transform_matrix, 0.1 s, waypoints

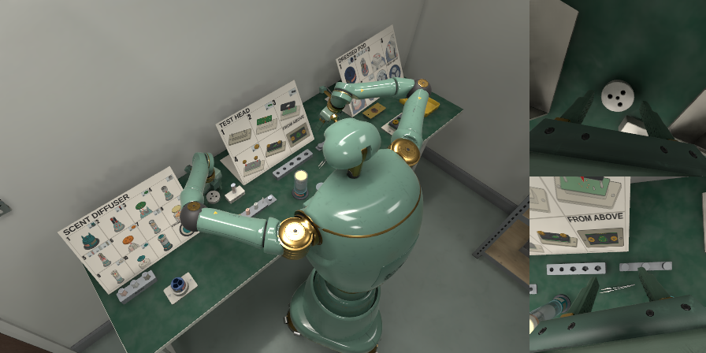R 463 -263 1025, 34 7 -94, 18 -98 -1, 69. L 565 271 883, 0 0 -100, 26 -97 0, 80. Base. Camera -270 566 2090, 50 -34 -79, -62 -78 -6
right matrix: 0.924 0.183 0.337 0.463 0.168 -0.983 0.072 -0.263 0.344 -0.010 -0.939 1.025; gripper: 0.069
left matrix: 0.967 0.255 0.005 0.565 0.255 -0.967 -0.002 0.271 0.004 0.003 -1.000 0.883; gripper: 0.080
base: 0.000 0.000 0.000

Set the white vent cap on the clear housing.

right matrix: 0.923 0.189 0.334 0.463 0.175 -0.982 0.072 -0.262 0.342 -0.008 -0.940 1.024
left matrix: 0.968 0.252 0.010 0.566 0.252 -0.968 -0.001 0.272 0.009 0.003 -1.000 0.869
